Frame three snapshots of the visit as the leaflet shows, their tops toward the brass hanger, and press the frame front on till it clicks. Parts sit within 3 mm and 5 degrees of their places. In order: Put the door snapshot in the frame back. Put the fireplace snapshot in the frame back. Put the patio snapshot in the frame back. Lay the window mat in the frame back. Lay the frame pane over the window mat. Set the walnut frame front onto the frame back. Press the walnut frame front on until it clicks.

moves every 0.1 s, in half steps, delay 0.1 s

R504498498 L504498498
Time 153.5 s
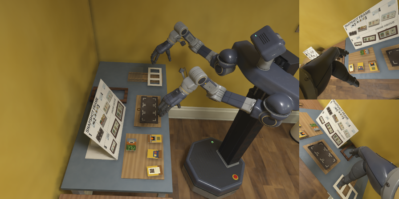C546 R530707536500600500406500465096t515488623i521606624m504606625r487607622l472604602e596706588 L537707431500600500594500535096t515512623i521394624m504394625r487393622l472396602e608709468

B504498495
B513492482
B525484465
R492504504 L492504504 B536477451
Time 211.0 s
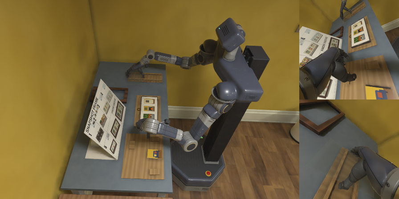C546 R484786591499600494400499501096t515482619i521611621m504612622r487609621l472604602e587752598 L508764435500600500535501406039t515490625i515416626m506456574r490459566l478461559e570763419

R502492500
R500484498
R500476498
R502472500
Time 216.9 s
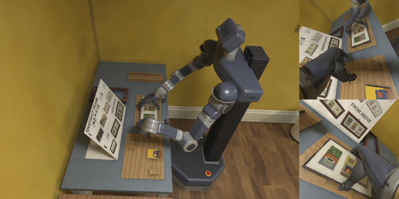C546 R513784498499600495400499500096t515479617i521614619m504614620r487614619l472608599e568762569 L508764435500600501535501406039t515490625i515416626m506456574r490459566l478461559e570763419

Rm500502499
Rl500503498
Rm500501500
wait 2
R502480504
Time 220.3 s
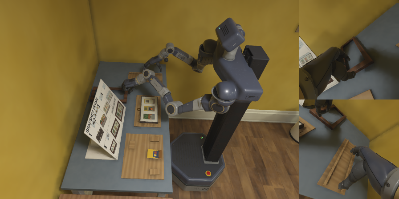C546 R520769591499600500400499501096t515482620i521612621m504612622r487612619l471610598e612758597 L470775535476597501597524498026t515482625i515425626m506456575r490460566l478461560e553746469

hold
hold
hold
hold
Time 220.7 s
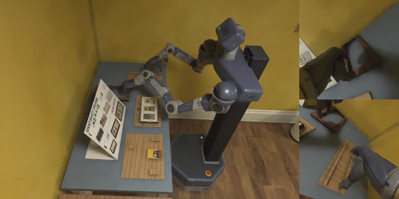C546 R520769591499600500400499501096t515482620i521612621m504612622r487612619l471610598e612758597 L469776534476597500597524499026t515482625i515425626m506456575r490460566l478461560e553746470

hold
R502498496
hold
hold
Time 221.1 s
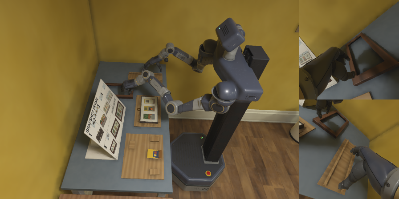C546 R520769591499600500400499501096t515482620i521612621m504612622r487612619l471610598e612758597 L469776534476597500597524499026t515482625i515425626m506456575r490460566l478461560e553746470

hold
L512500510
L522502524
L535506537
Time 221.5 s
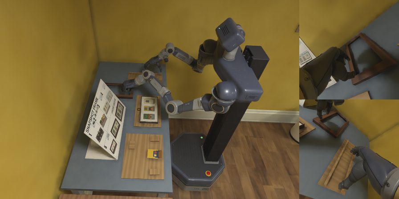C546 R520769591499600500400499501096t515482620i521612621m504612622r487612619l471610598e612758597 L471777537476597500597524499026t515482625i515425626m506456575r490460566l478461560e553746471

L541512545
L537524543
L529532534
L518530518
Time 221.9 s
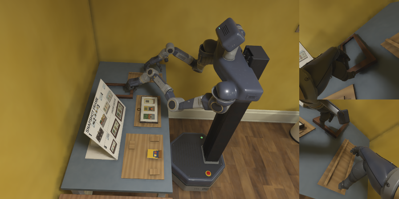C546 R520769591499600500400499501096t515482620i521612621m504612622r487612619l471610598e612758597 L478782546476597500597524499026t515482625i515425626m506456575r490460566l478461560e556746477

L510522506502498500500
L504512500
hold
hold
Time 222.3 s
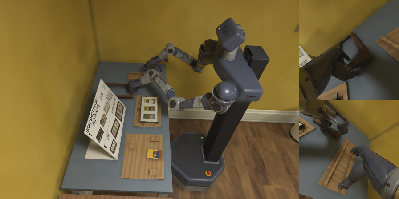C546 R520769591499600500400499501096t515482620i521612621m504612622r487612619l471610598e612758597 L480785547476597501597524500026t515481624i515425626m506456575r490460566l478461560e557746478

Lt501496500i500505500
Lt501495500i500506500
Li500506500
Lt500496500i500506500
Lt500496500i500506500
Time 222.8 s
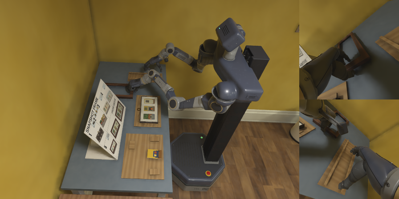C546 R520769591499600500400499501096t515482620i521612621m504612622r487612619l471610598e612758597 L480785547476597501597524500019t515478624i515430626m506457575r490460566l478461560e557746478

Lt500496500i500506500
Lt500496500i500506500
Lt500496500i500501499
Lt500495500
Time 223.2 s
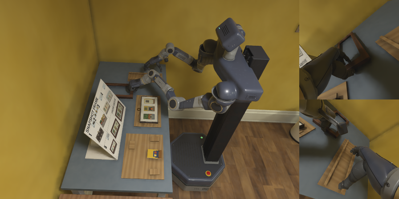C546 R520769591499600500400499501096t515482620i521612621m504612622r487612619l471610598e612758597 L479785547476597501597524500012t515473624i515436626m506456575r490460566l478461560e557746478

Lt500493498i501511497m500500499r500500499l501500499
Lt502477492i505528490m500500497r500500497l501500498
L502498498t504464483i508540480l501500497
Lt505459479i509542476m500500497r500500497
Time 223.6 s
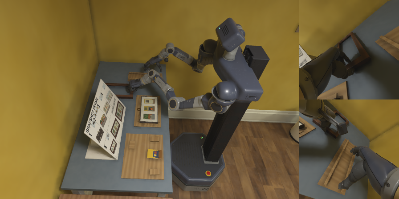C546 R520769591499600500400499501096t515482620i521612621m504612622r487612619l471610598e612758597 L479785547476597501597524500009t515471624i515439625m506456573r490460565l479461558e557746478

Lt505459479m500500497r500500497l500500497
Li509542475m500500497r500500497
Lm500500497r500500497l500500498
Lt505461480m500500497r500500497l501499498
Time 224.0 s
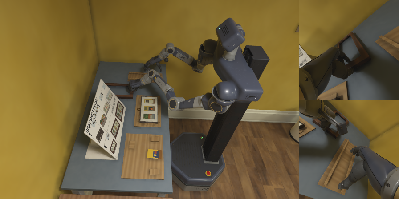C546 R520769591499600500400499501096t515482620i521612621m504612622r487612619l471610598e612758597 L480785547477597501597523500007t515469624i516438626m506456569r491460561l479461555e557746478

hold
Lm500500497r500499497l500499498
hold
L502496498m500500497l500499498
Lm500499498r499499499l500499499
hold
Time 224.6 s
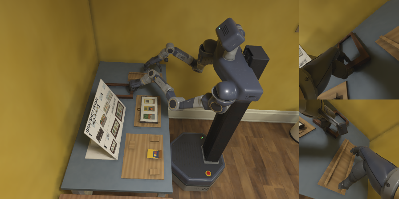C546 R520769591499600500400499501096t515482620i521612621m504612622r487612619l471610598e612758597 L480785547477597501597523500007t516469624i516438626m507456564r491459557l479459552e557746478

hold
L502494498m500500499r500498499l500500499
L502490498
L502484498
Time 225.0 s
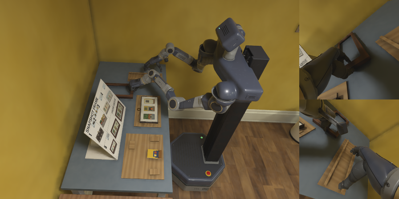C546 R520769591499600500400499501096t515482620i521612621m504612622r487612619l471610598e612758597 L480784547477597501597523500008t516469624i516438626m507455563r490457556l478458551e557746477

L502480498
L502476500
L502476500
L502478498
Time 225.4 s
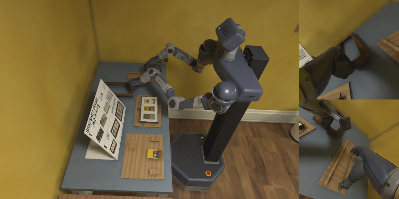C546 R520769591499600500400499501096t515482620i521612621m504612622r487612619l471610598e612758597 L480780547477597501597523500008t516469624i516438626m507455563r490457556l478458551e556745478

L502482498500500502500
L502488498
hold
hold
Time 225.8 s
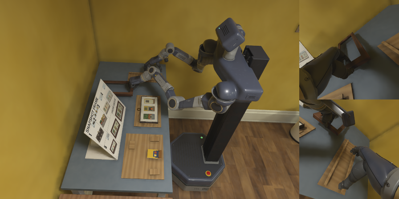C546 R520769591499600500400499501096t515482620i521612621m504612622r487612619l471610598e612758597 L479778547476597501597524500008t516469624i516438626m507455563r490457556l478458551e556745478

hold
hold
hold
hold
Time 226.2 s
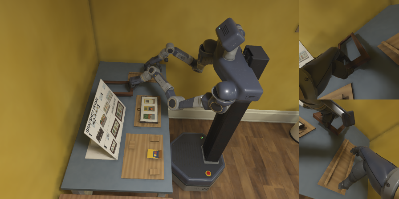C546 R520769591499600500400499501096t515482620i521612621m504612622r487612619l471610598e612758597 L479778547476597501597524500008t516469624i516438626m507455563r490457556l478458551e556745478

hold
L506492492500504502500
L510484486500510502500
L518482476500514502500
L528482470500518502500
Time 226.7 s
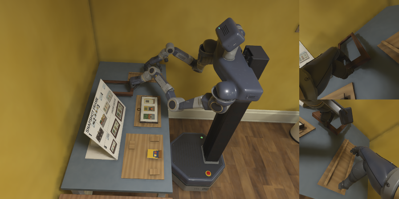C546 R520769591499600500400499501096t515482620i521612621m504612622r487612619l471610598e612758597 L480777546476597501597524496008t516469624i516437626m507455563r490457556l478458551e556747475

L539484461500524502500
L547488453500530502500
L551492447500532500500e527550426
L555494443500536500500
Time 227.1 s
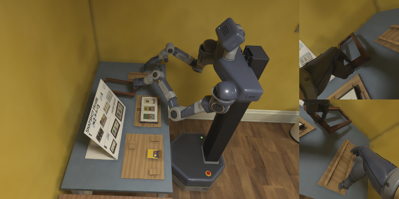C546 R520769591499600500400499501096t515482620i521612621m504612622r487612619l471610598e612758597 L489774537476597506594525476008t515469624i516437626m507455563r490457556l478458551e561759459

L553498441500538502500
L549500439500536502500
L545500435500536500500
L539500431500538500500
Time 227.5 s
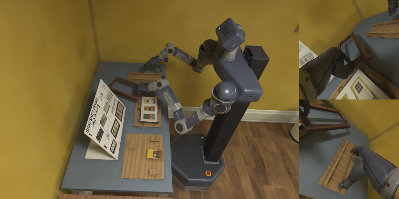C546 R520769591499600500400499501096t515482620i521612621m504612622r487612619l471610598e612758597 L499773526478597511586525455008t515469624i516437626m507455563r490457556l478458551e569766448

L533500427502538500500
L529500426502538500500
L525500424500536500500
L521500424500536500500
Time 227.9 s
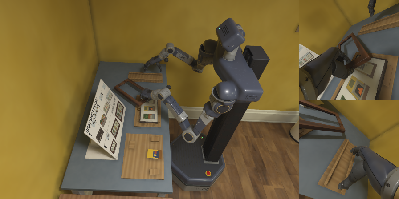C546 R520769591499600500400499501096t515482620i521612621m504612622r487612619l471610598e612758597 L508774509482597518567525431008t515469624i516437626m507455563r490457556l478458551e583772437

L517500426502538500500
L515502426502538500500
L511502426502538500500
L509500428502538500500
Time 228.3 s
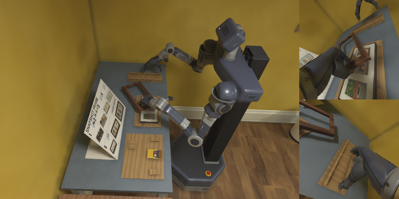C546 R520769591499600500400499501096t515482620i521612621m504612622r487612619l471610598e612758597 L511774494487597523546526415008t515469624i516437626m507455563r490457556l478458551e586773432

L507500430500538500500
L505502432500536498500
L501502436500534498500
L501500444502532498500
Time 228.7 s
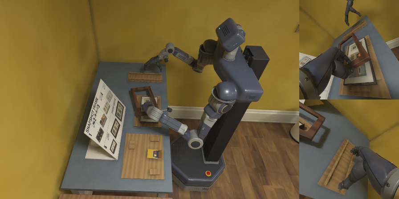C546 R520769591499600500400499501096t515482620i521612621m504612622r487612619l471610598e612758597 L513774479494597525521526406008t515469624i516437626m507455563r490457556l478458551e581770427

L501500454502526498500
L501500464502520500500
L502498474500516500500
L502498482500512500500
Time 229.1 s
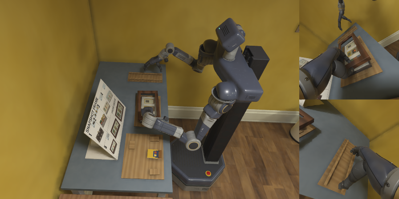C546 R519769591499600500400499501096t515482620i521612621m504612622r487612619l471610598e612758597 L513775471498596526505526404008t515469624i516437626m507455563r490457556l478458551e578768424

hold
hold
L502498498502500498500
Le498496492
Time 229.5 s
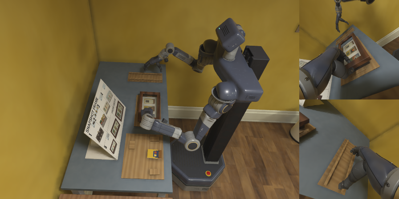C546 R520769591499600500400499501096t515482620i521612621m504612622r487612619l471610598e612758597 L513775469500597526500526403008t515469624i516437626m507455563r490457556l478458551e576767423

hold
hold
hold
L502498500
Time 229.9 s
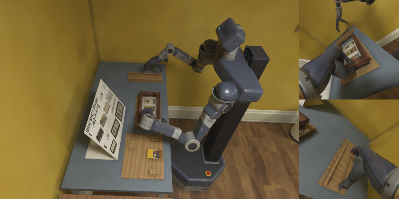C546 R520769591499600500400499501096t515482620i521612621m504612622r487612619l471610598e612758597 L513775469501596526500526404008t515469624i516437626m507455563r490457556l478458551e576767422

hold
L502500502
Li509544474
L502498500
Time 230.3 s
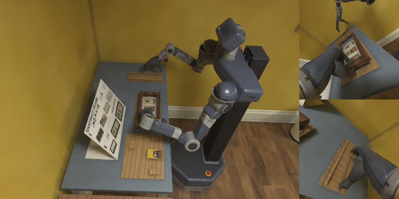C546 R520769591499600500400499501096t515482620i521612621m504612622r487612619l471610598e612758597 L513775469501596526500526404008t515469624i516437626m507455563r490457556l478458551e576767422

hold
hold
L502512498
L502524498504498500500
L502526498
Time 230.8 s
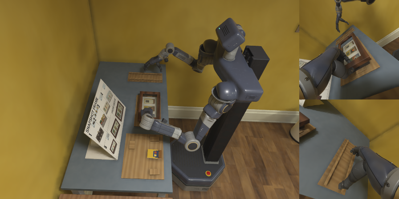C546 R520769591499600500400499501096t515482620i521612621m504612622r487612619l471610598e612758597 L513777469501596527500527404008t515469624i516437626m507455563r490457556l478458551e577768423

L502520498
L502516498
L502512498
L502506498
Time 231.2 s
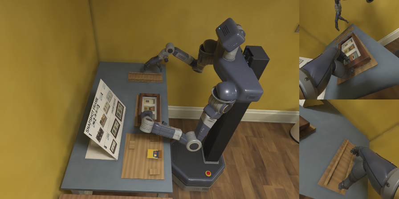C546 R520769591499600500400499501096t515482620i521612621m504612622r487612619l471610598e612758597 L513781469501596528501528404008t515469624i516437626m507455563r490457556l478458551e579768423

L502504500t504470487i507535482
Lt501489497i502513496
Lt500501500i500499500
Lt500501500i500497500
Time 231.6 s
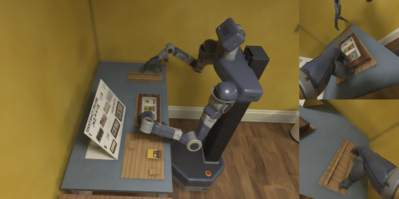C546 R520769591499600500400499501096t515482620i521612621m504612622r487612619l471610598e612758597 L513782469501596528501528404009t515470624i515437626m507455563r490457556l478458551e579769424

Lt500502500i500497500
Lt500503500i500497500
Lt500507500i500493500m500501505r500502504l500501503
Lm500502507r500501504
